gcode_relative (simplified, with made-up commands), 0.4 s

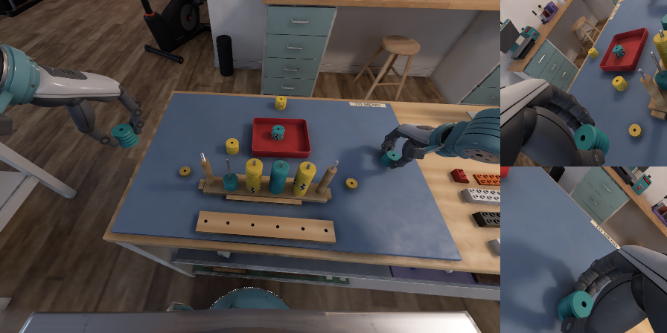R 495 -376 38, 0 0 -100, 100 -8 0, 33, tips 15 23 124, 24 71 126, 7 72 125. L 429 230 200, 0 0 -100, -82 57 0, 28, tips 15 -26 124, 23 -68 125, 6 -69 125. Base. Head 0 56. Camera 171 0 473, 56 0 -83, 0 -100 0

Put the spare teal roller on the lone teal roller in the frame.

T1 G91 G1 X0.4 Y-0.1 Z-1.2 A0.0 B0.0 C0.0 S13.8
T1 M100 (thumb) 0.5 7.8 -1.5
T1 M100 (index) -1.0 -9.1 -1.5
T1 M100 (middle) -1.0 -8.6 -1.6
T2 G91 G1 X0.0 Y0.0 Z0.0 A0.0 B0.0 C0.0 S13.0
